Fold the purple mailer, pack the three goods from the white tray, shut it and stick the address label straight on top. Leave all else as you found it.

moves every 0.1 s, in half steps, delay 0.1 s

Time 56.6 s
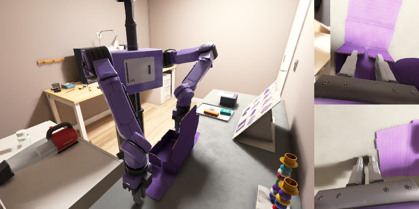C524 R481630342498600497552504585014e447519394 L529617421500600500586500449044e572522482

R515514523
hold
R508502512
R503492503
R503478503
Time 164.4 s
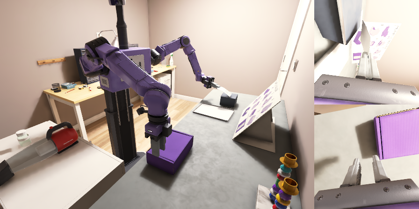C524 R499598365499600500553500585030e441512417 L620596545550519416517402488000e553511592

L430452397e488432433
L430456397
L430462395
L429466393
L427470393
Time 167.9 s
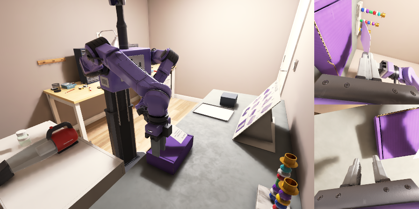C524 R499598365500600500553500585030e441512417 L505598407554509416508400495000e516532493

hold
hold
L502500499
hold
hold
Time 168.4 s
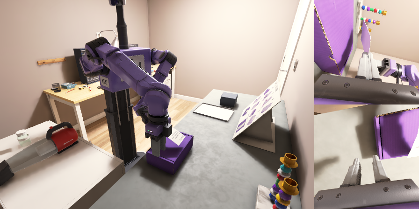C524 R499598365499600500553500585030e441512417 L504599406554509416508400495000e515533492

R498500501
hold
hold
R498498499
hold
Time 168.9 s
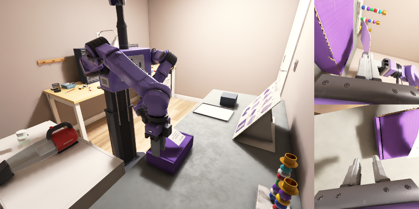C524 R499598365499600500553500585030e441512417 L504599406554508416508400495000e515533492

hold
R500500500
R515504517499500498500 L500508500e504512501
R539512545 L500526500e511536501
R564520574499500496500e521494515 L500542500e509550502
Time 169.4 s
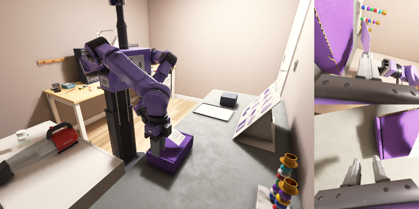C524 R499598365500600500553500585030e441512417 L504599406554508416508400495000e515533492

R579524590e542494534 L501552502e507558502
R583526598499500496500e547498537 L501556502e505562505
R583524598497500497500e554500545 L499556502e504562505
R573528586 L501546502
R554538570
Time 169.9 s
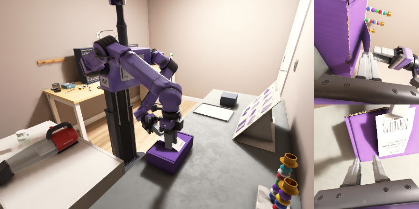C524 R513603381502600499553500585030e449511423 L504609406554508416508400495000e517544493

R538548554
R528552542 L498504501
R522552533
R514550521
R507542511 L500498500500500500510
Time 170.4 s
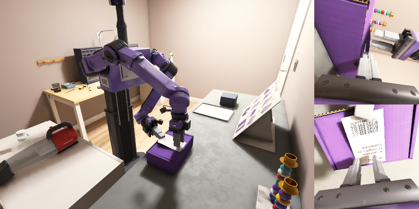C524 R522612393502600498553500584030e456515428 L504612406554508416508400495000e516548493

R501526502 L500496500
L500498500
hold
L493500504501502502500
L473500516501506504500
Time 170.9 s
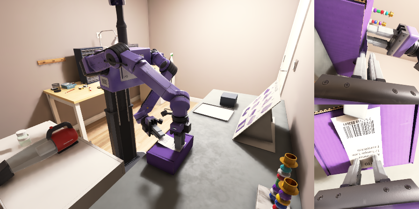C524 R523615394503600498554500584030e457518428 L504612406554508416508400495010e516547493

R498504501 L472490535502510508500
R496490501 L489472559502512508500e541446512
R484484509 L519456576505512509500
R465486522500500500500 L537448591503512510500
R458498528 L545450597503512510500
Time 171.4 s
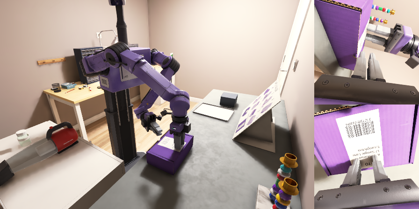C524 R522615394503600498553500584030e457516428 L501609414548512413511401493010e521540494

R465518522 L546454601502512508500
R482524509 L548460601502512508500e548412545
L552464598502512508500e542414549
R500504500 L554466599503510510500e543420557
R498488501 L554466599503510510500e547428566
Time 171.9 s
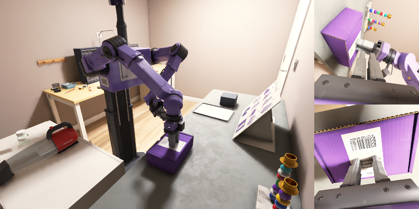C524 R517616398503600498553500584030e454511428 L510600434539517409517402489010e533522503

R486482510 L545472581502508508530e542444561
R467484522 L529480552
R456498529
R465520522
R482528509
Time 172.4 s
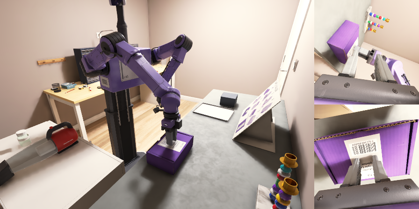C524 R513614401503600498554500584030e452506429 L518595449533520408521403487040e540512513

hold
R500502500
R498486501
R486480508
R466482520
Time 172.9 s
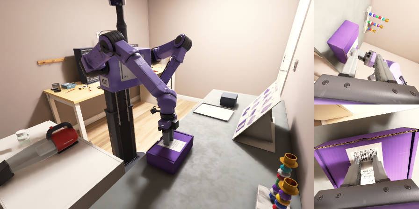C524 R510616402503600498553500585030e452506429 L518594449533519408521403487040e540512513

R456500529
R467520522
R484528511
R497524503
R500514500
